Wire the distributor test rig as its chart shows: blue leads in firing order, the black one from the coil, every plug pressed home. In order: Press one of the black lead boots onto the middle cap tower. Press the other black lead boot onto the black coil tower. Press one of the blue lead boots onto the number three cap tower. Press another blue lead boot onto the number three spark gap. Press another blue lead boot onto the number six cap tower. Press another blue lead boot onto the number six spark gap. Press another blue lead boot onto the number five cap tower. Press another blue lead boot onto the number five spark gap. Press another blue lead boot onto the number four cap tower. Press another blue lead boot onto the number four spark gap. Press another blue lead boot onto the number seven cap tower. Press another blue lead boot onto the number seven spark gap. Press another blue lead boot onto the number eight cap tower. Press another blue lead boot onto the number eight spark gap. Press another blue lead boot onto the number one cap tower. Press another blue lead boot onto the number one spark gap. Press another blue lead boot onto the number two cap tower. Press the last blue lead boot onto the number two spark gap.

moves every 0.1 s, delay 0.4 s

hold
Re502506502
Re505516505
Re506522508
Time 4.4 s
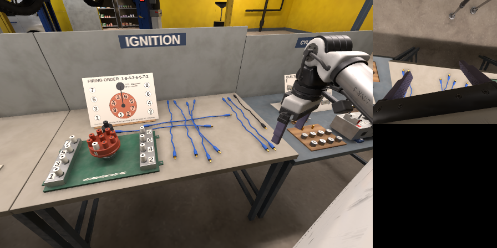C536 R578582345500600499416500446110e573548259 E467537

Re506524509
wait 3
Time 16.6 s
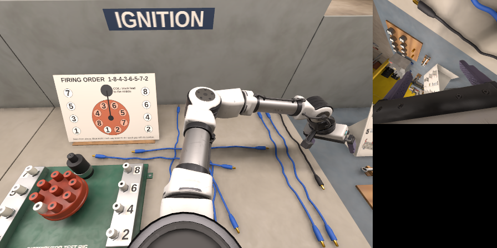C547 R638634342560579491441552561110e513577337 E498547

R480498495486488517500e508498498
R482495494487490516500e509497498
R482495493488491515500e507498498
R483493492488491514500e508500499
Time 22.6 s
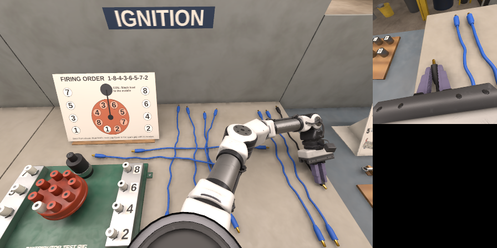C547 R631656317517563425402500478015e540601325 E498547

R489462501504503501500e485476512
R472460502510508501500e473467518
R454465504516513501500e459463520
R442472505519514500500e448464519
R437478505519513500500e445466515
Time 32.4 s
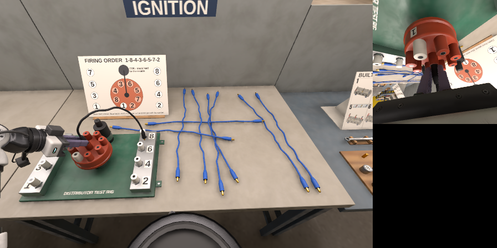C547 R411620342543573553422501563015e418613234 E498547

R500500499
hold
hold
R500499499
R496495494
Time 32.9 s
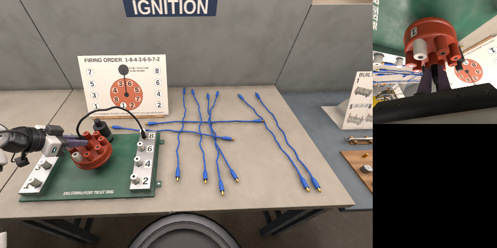C547 R411620342543573553422501563016e418613234 E498547

R490490488
R485482480499498501500
R483477476498496501500
R489476478496488502500e499483479
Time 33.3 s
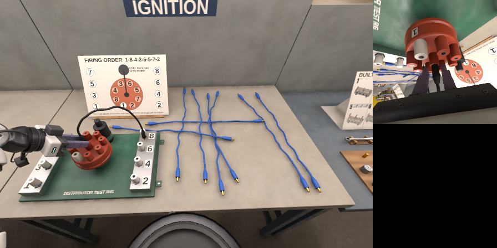C547 R411619341543574552422502563028e418612234 E498547

R497479483494480503500e500482476
R506482489492477504500
R512485493492478503500
R521487498493481501500
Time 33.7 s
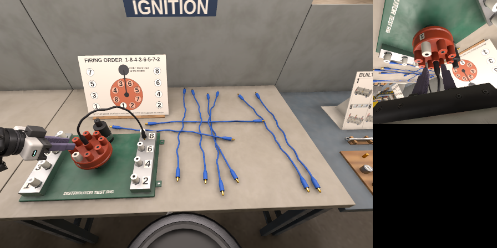C547 R405612333540575552419502559028e417609230 E498547

R529489503494483500500
R537491508494485499500e494481504
R541495513495487499500e493481510
R539499516496487499500e492483515
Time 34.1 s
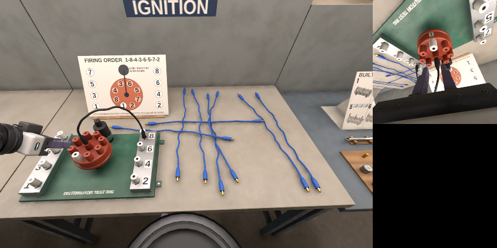C547 R408604328519582553405503530028e417602222 E498547

R535503518496486499500e492484521
R531506519496485500500e492483526
R529508520496484500500e492483529
R528510521496483500500e493482535
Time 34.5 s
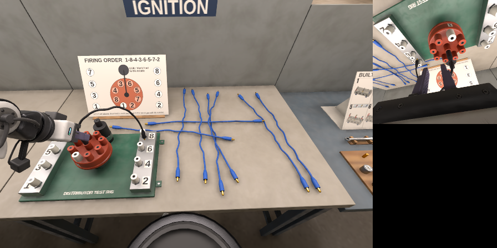C547 R424601332509586549401505509028e415594223 E498547

R527510521496483500500e494482538
R527511522496483500500e496482542
R526513522496482500500
R527515524495481499500
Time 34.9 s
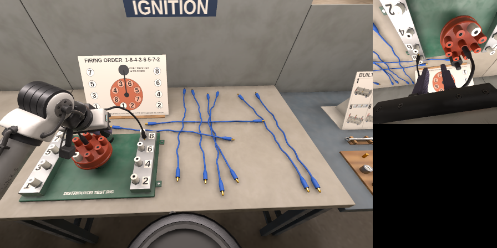C547 R437604340498589545401505486028e411587233 E498547

R528518524495481499500
R526521522496483499500
R522523519497485499500
R515523515498489499500e507503528
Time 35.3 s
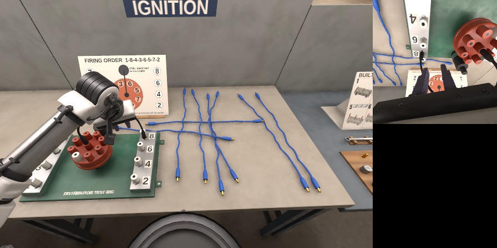C547 R448609349488592537408503461028e410580251 E498547

R509521510498493499500
R504516505499496500500
R502510502
R501505501
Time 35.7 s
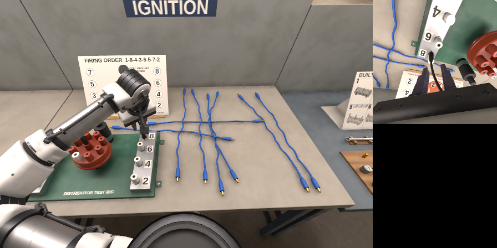C547 R459618358481594527420501440028e413579271 E498547

hold
hold
R501502499503501503496
R502505497506501507500
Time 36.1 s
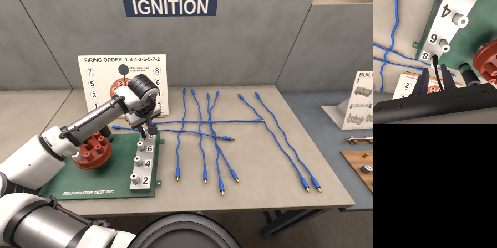C547 R460624360480595525423500436028e414580277 E498547

R503509496508502511500
R503512497510503513500
R502517498511503514500
R501522499510502512500e500504501
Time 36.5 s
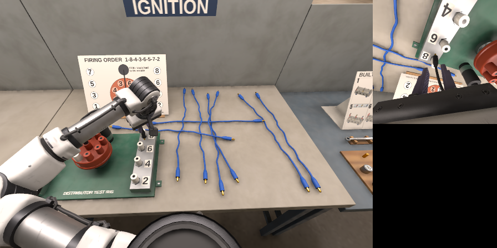C547 R461625360478593528422500437027e414580276 E498547

R497525503507502507500e501507500
R493526508e501508500
R490520511e501509500
R490512512e501506501
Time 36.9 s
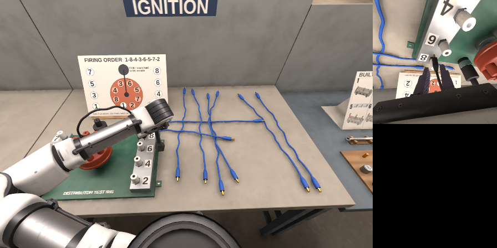C547 R461631359462583542421494439024e414581276 E498547

R492505508
R495502505
hold
hold
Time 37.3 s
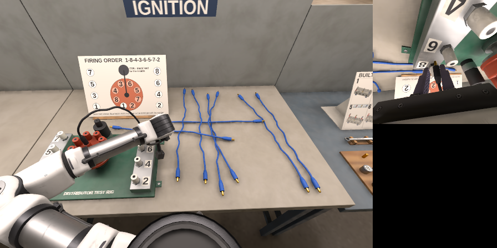C547 R459641362460579545420494440024e415585276 E498547

hold
R500500500500500500476
hold
hold
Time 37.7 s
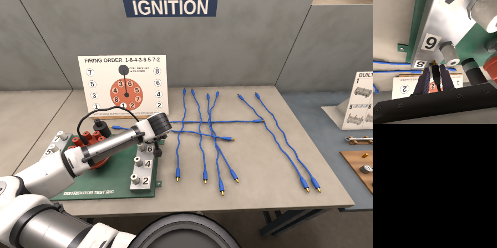C547 R457641364460580545420494440024e415585276 E498547

hold
hold
hold
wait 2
R498493496499498499500
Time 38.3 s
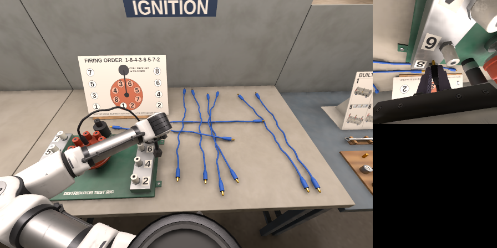C547 R457641364460579545420494440015e415585276 E498547

R496485491499495497500
R491474489500491496500
R484466491500487495500e496487490
R474460498501483496500e497482494
R465456506503479497500e499482501
R459456512504477500500e502483506
